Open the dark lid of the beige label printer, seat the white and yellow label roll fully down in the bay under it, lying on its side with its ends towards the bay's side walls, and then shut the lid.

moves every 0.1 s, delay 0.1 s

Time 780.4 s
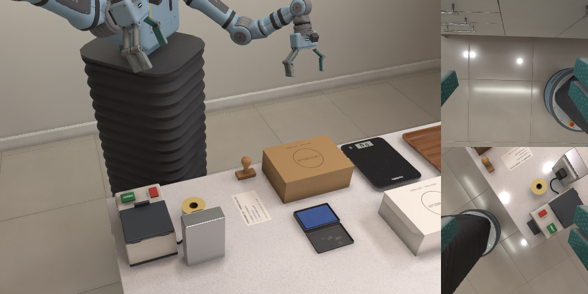C538 R466612479537593493477502403120e387573496 L580684591514591461407498462120e523661632

hold
R500497500 L500497500
R500490500e500490501 L500490500e500490500
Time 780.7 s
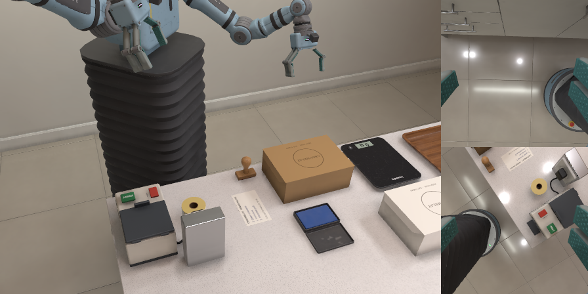C538 R466611479537593493477502403120e387572496 L580683591514591461407498462120e523661632

R500481500e500482500 L500481500e500482500
R500476501e500477500 L500476500e500476500
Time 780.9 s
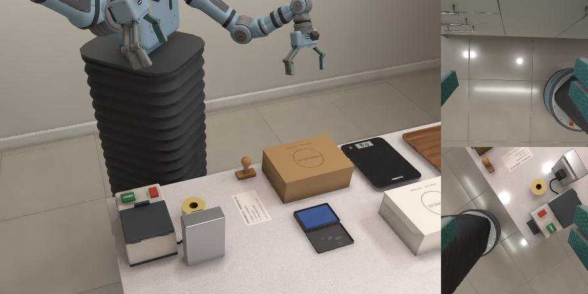C538 R466606479537593493477502403120e387568497 L580678591514591461407498462120e524657632

R499479501e500479499 L499479501e499478500
R500484500e499484496 L499484501e498481501
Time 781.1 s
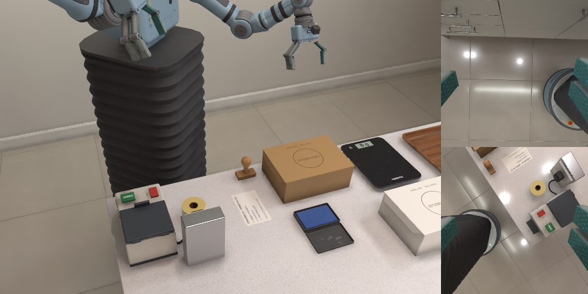C538 R465602479537593493477502403120e387563497 L580673591514591461407498462120e524652632

R500492500 L500492500
hold
